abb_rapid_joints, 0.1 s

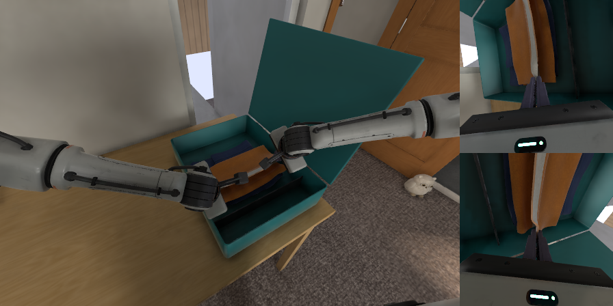R joints 98 44 -125 104 46 -58 -21, 581 -282 854, 56 -18 -81, 82 26 51, 3. L joints 90 9 -116 103 45 -65 36, 496 -37 845, 56 -15 -82, -82 -27 -51, 4. Torso joints 370. Base. Head -11 45. Camera 150 -16 1342, 70 -14 -70, -20 -98 0
T_ROB_R: MoveAbsJ [97.7,44.3,-125.2,103.9,45.8,-58.1,-20.9], vmax, fine, tool0;
T_ROB_R: g_MoveTo 3.4;
T_ROB_L: MoveAbsJ [90.2,9.0,-116.0,103.5,44.6,-64.6,36.0], vmax, fine, tool0;
T_ROB_L: g_MoveTo 3.7;
Set_torso [369.6];
Set_base [0.0,0.0,0.0];
Set_head [-11.5,44.6];

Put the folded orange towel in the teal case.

T_ROB_R: MoveAbsJ [97.6,44.2,-125.1,104.1,45.4,-58.4,-20.5], vmax, fine, tool0;
T_ROB_R: g_MoveTo 3.6;
T_ROB_L: MoveAbsJ [90.2,9.0,-116.0,103.4,44.6,-64.6,36.0], vmax, fine, tool0;
T_ROB_L: g_MoveTo 4.1;
Set_head [-11.6,44.7];
